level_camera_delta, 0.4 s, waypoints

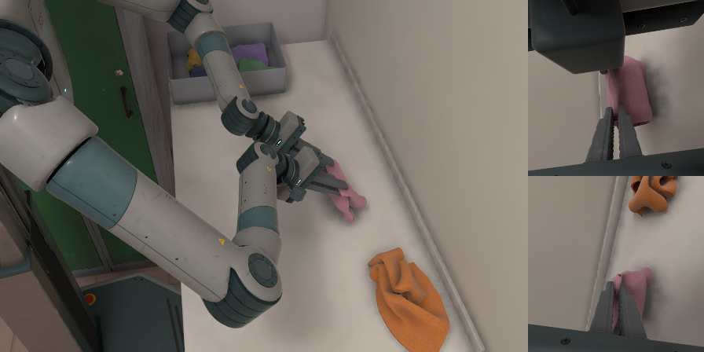R 169 909 806, 75 61 27, -58 79 -18, 8. L 144 909 885, 81 59 -3, -58 79 -18, 8. Base. Camera 1029, -1 73 68, 100 1 0

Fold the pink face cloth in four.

R432547478503500494498 L433547478502500493496 B500500500
